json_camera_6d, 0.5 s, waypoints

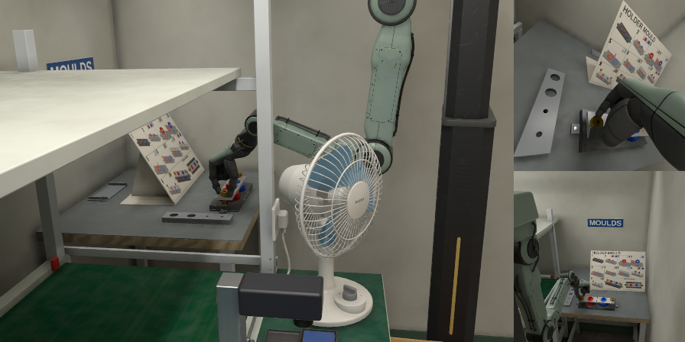R -103 60 1640, 0 96 29, -79 -18 58, 11, tips 18 34 148, 21 76 150, 8 53 81, -13 48 73. Base. Camera 1371, -3 -96 -27
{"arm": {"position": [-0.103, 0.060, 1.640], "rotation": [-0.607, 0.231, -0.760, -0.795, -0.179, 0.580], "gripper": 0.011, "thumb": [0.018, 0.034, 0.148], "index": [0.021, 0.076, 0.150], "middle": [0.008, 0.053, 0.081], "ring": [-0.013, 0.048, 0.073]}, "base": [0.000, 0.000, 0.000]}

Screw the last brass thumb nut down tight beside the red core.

{"arm": {"position": [-0.103, 0.059, 1.640], "rotation": [-0.958, 0.107, -0.266, -0.286, -0.289, 0.914], "gripper": 0.000, "thumb": [0.026, 0.062, 0.139], "index": [0.025, 0.052, 0.140], "middle": [0.008, 0.054, 0.076], "ring": [-0.013, 0.050, 0.068]}, "base": [0.000, 0.000, 0.000]}
